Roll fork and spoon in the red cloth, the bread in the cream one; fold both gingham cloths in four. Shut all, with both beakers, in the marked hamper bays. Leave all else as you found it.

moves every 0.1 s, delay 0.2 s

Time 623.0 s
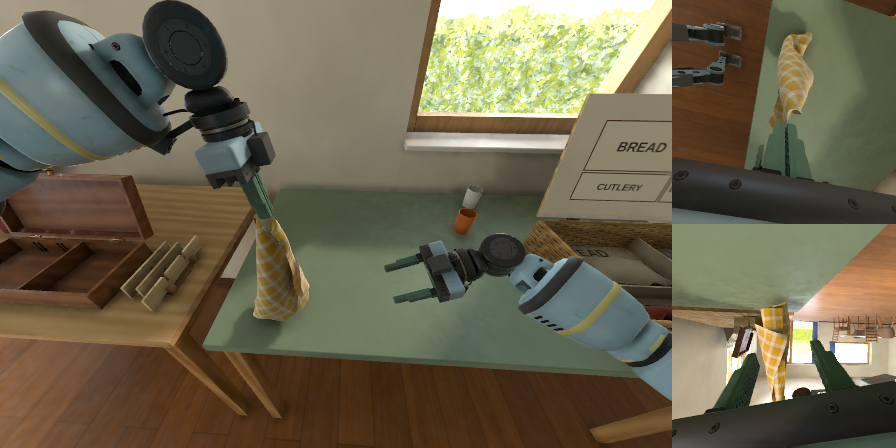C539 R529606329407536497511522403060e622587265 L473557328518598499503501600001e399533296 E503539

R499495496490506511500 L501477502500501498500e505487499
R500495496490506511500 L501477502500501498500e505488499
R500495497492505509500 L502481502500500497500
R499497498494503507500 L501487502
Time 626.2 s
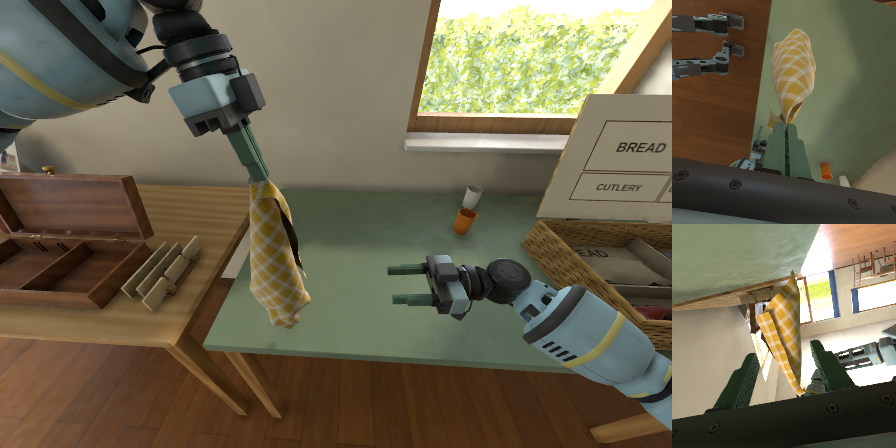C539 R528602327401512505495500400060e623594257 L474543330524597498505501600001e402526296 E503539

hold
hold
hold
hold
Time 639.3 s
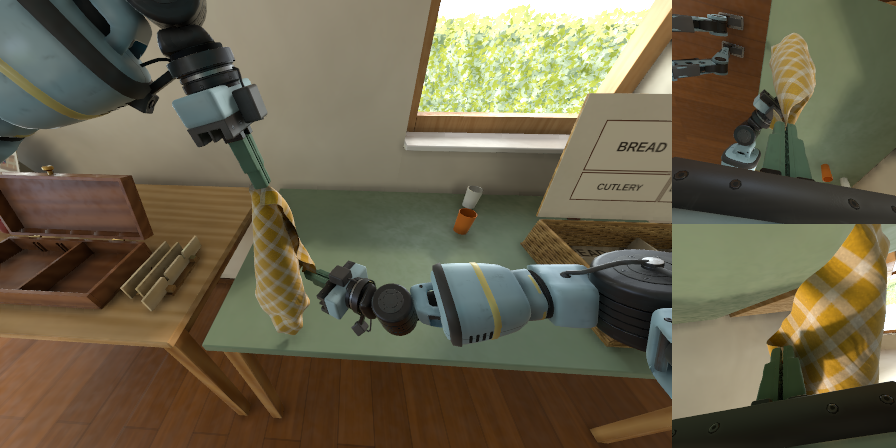C539 R484608339422527556442502418002e596565294 L474545329524597498505501600001e401527295 E503539

R519494493494489492500e510462495 L501507497
R520494493494490492500e510466493 L501507497
R521493493495490492500e509469492 L500507497
R521491492496490491500e511473490 L500507497
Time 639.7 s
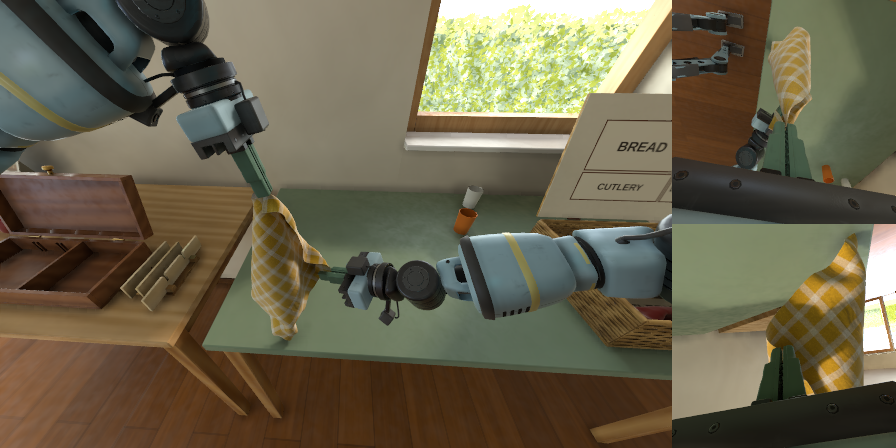C539 R493606336418540541456501410002e602547293 L474549328525597498505500600001e399529295 E503539

R521490491497489491500e512479489 L500507497
R521487490498489492500e514483488 L501506497e498501500
R523489491498489491500e515487487 L501508497
R523489491498489491500e516493488 L501507497
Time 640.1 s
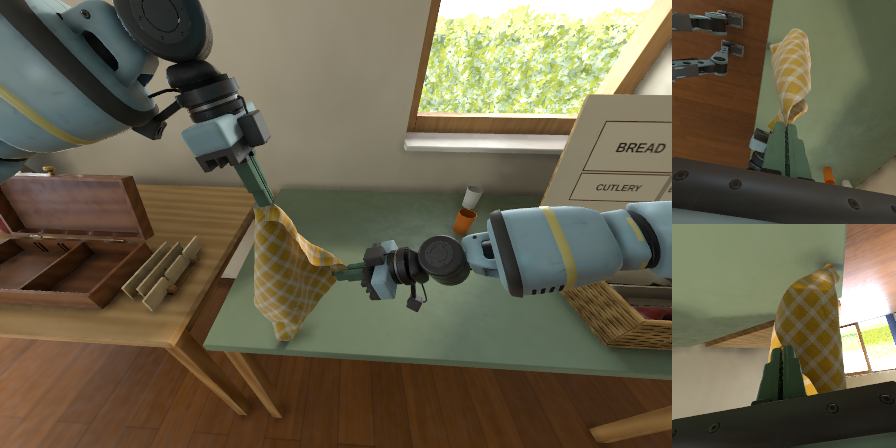C539 R502602333419553526470501405002e606536289 L474552327525597498505500600001e398531295 E503539

R523487491498489491500e516497488 L500506497
R522489490498490491500e514499489 L500508497
R522487491498491491500e511497490 L500507497500500501500
R522486491498492490500e510495490 L500507496500500502500
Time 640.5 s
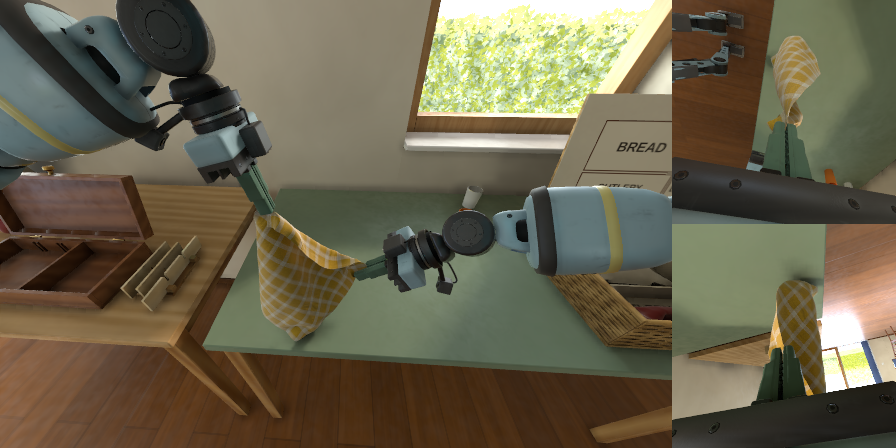C539 R512597329424564512485501401002e613532283 L474555326525597498505500600001e397532295 E503539

R520483492498495489500e506486490 L501506496500500503500
R518481492499498489500e499475491 L501506496500500503500
R516480491499499488500e498472490 L500506496500500503500
R516479491499499488500e501478489 L500506496500500503500
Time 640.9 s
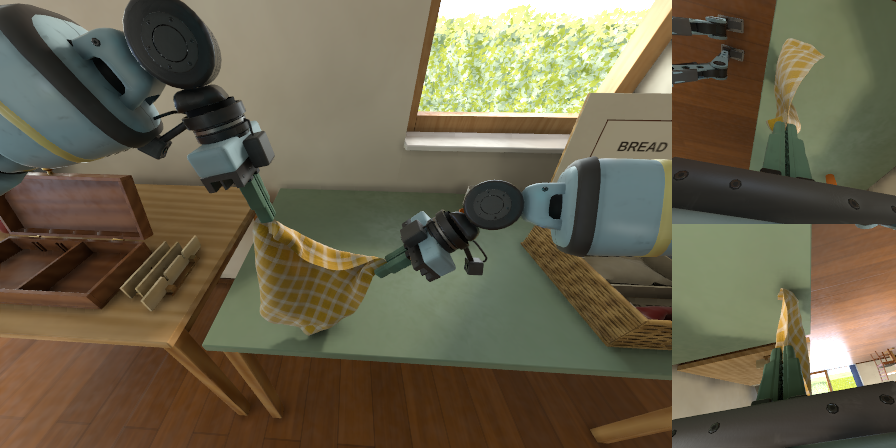C539 R522590325434575504494500400002e617528278 L475558324522598498505500600001e397532295 E503539

R517480491499500488500e502485490 L500508495500500503500
R517480492499500488500e503489491 L501507496500500503500
R516478492499499488500e500490494 L500505496500500503500
R515478492499499487500e498490496 L500506496
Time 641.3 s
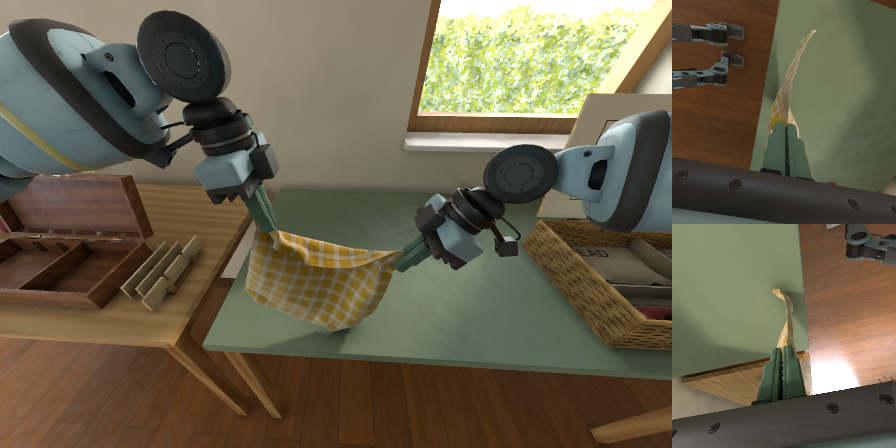C539 R529581321448585503494500400002e618519274 L475561322518598499505500600001e397533295 E503539

R513476493499500486500e495489498 L499507496500500501500
R510475493499500486500 L498506496
R510475493499500487500e490485499 L497506496
R510475494499499487500e490488501 L497506496
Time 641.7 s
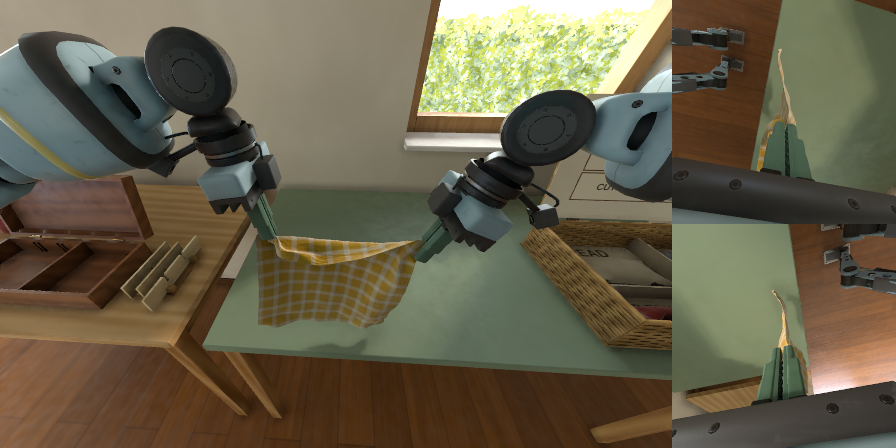C539 R535571318466594502494500400002e617515272 L475564321515599499505500600001e397533295 E503539

R508479495499499489500e492494503 L498505497
R506485497500500492500e494498504 L499504498
R504493498500500495500e497501503
R501497499 L500500499
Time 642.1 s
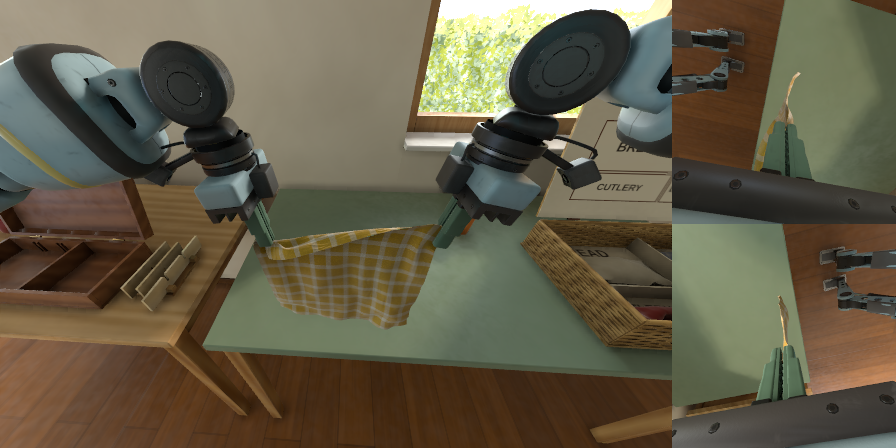C539 R539561316482598501495500400002e614509272 L474566319515599499505500600001e396534295 E503539

R500500500
hold
hold
hold
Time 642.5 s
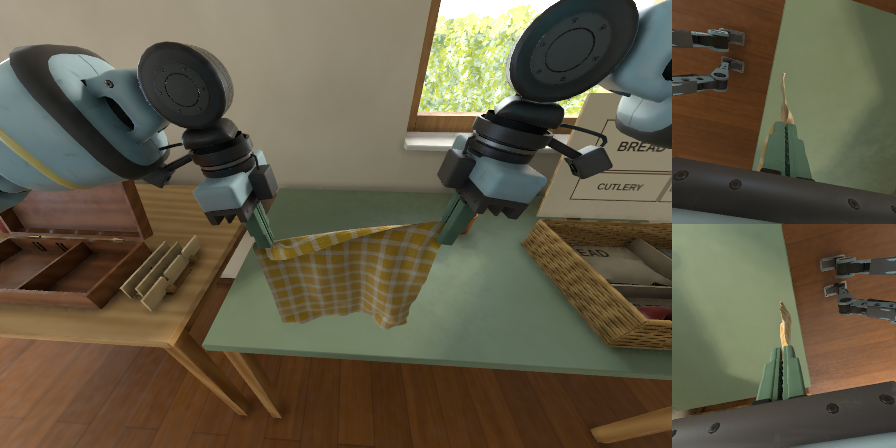C539 R539560315485599501495500400002e613509272 L474566319515599499505500600001e396535295 E503539

hold
hold
hold
hold
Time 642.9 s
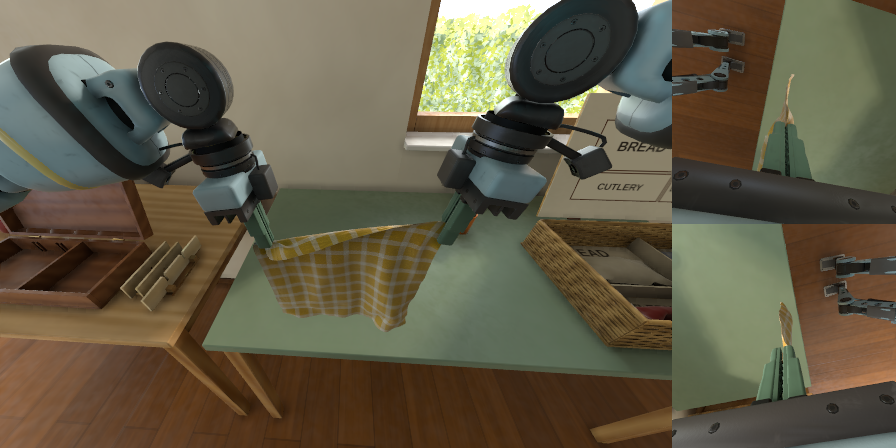C539 R539560315485599501495500400002e613509272 L474566319515599499505500600001e395535295 E503539

hold
hold
hold
hold
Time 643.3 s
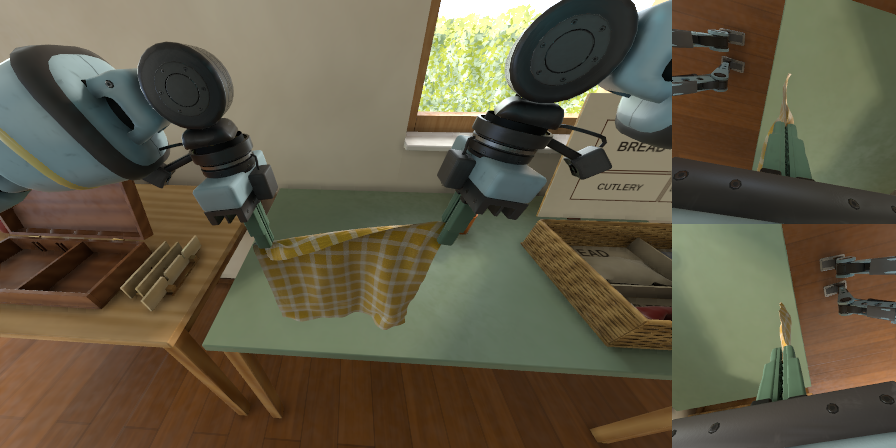C539 R539560315485599501495500400002e613509272 L474566319515599499505500600001e395535295 E503539

hold
hold
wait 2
B498500500
B488500500
